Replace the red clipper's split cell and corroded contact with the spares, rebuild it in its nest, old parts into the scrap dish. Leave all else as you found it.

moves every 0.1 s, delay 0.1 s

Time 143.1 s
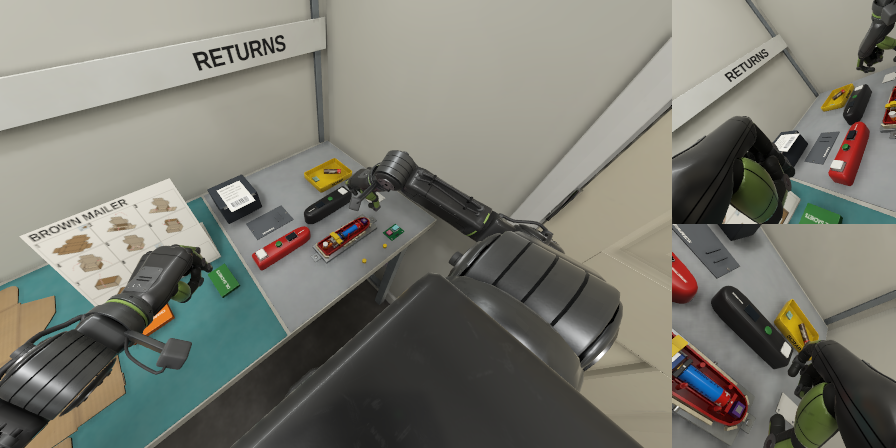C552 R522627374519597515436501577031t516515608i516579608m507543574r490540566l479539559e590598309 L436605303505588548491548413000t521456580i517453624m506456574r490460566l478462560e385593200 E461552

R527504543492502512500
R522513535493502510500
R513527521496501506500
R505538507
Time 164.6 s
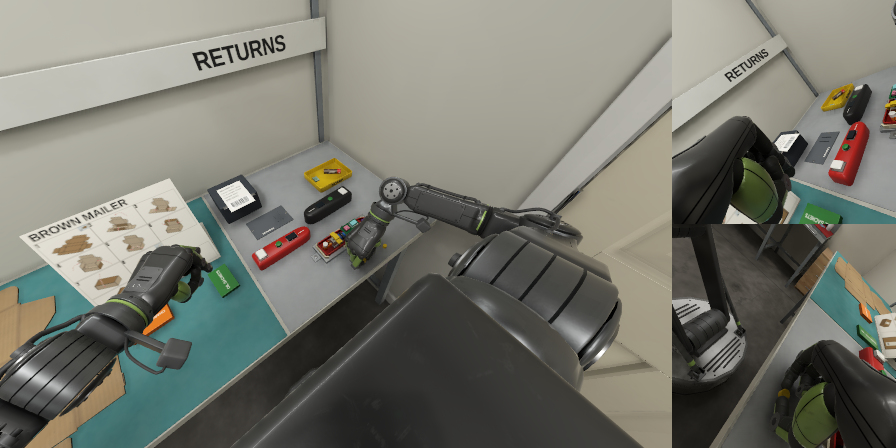C552 R519649333499600499429499430001t518534606i519557608m507544570r490541562l479539556e594592310 L436605303505588548491548413000t521456580i517453624m506456574r490460566l478462560e385593200 E461552

hold
R500499499
hold
R500497499
R500486499
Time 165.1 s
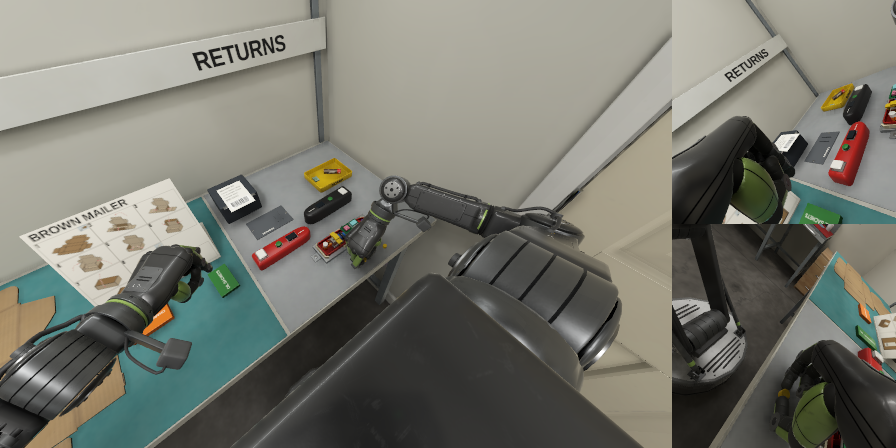C552 R519648333499600499429499430001t518534606i519557608m507544568r490541561l479540555e594591310 L436605303505588548491548413000t521456580i517453624m506456574r490460566l478462560e385593200 E461552

R499474501
R493472509500501500500
R487477520
R482486530500502500500
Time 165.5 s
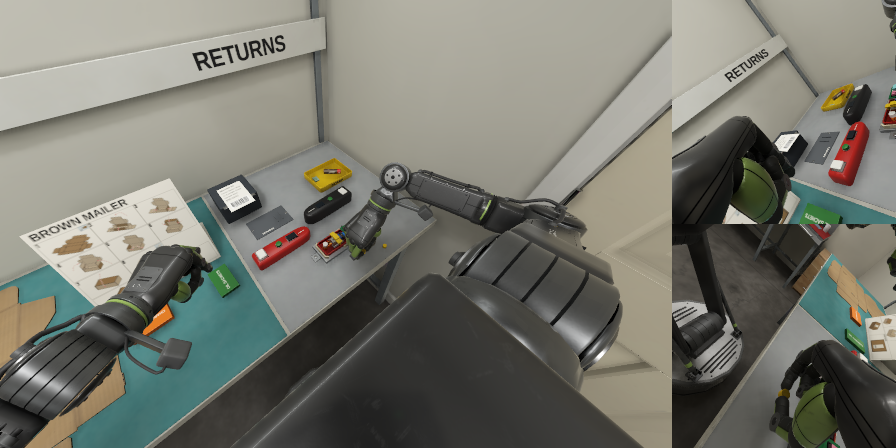C552 R517639336499600499428499431001t518534606i519557608m507544568r490541561l479540555e594588313 L435605303505588548491548413000t521456580i517453624m506456574r490460566l478462560e385593201 E461552

R479495536500502500500
R482501530499502501500
R487503520
R494503509
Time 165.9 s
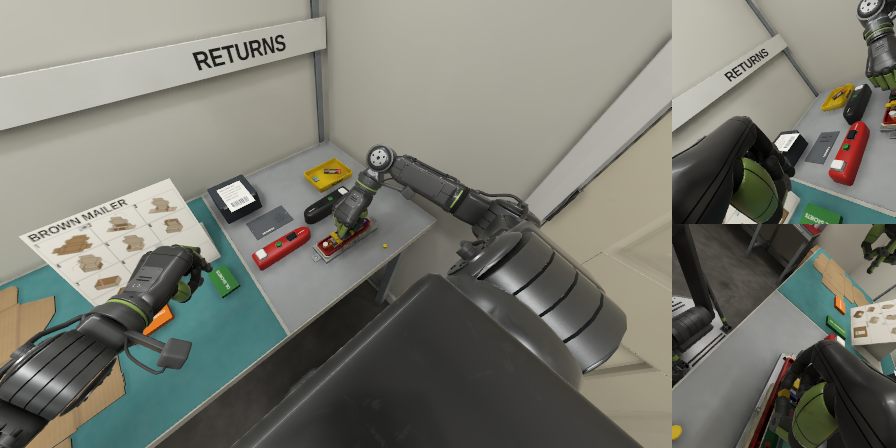C552 R510638349498600498426497433001t518534606i519557608m507544568r490541561l479540555e583593320 L436605303505588548491548413000t521456580i517453624m506456574r490460566l478462560e385593200 E461552

hold
hold
hold
R500500498
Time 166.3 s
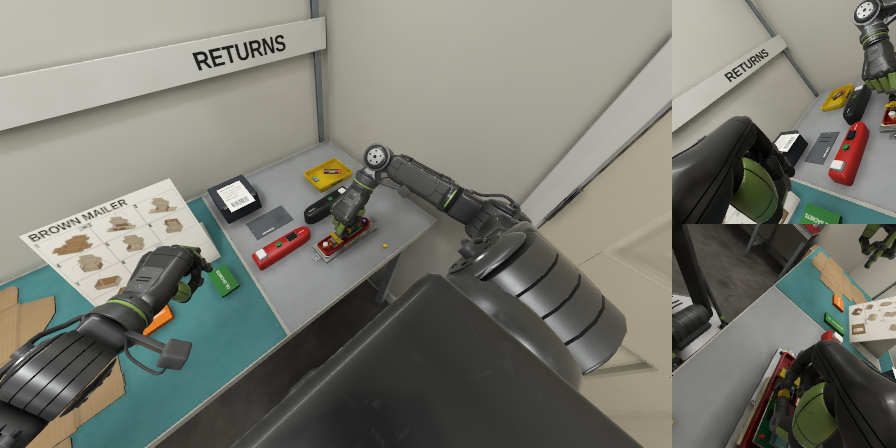C552 R508639351498600498426497433001t518534606i519557608m507544568r490541561l479540555e580595322 L436605303505588548491548413000t521456580i517453624m506456574r490460566l478462560e385593200 E461552

R500502498
R500503498
R500503498
R500502499
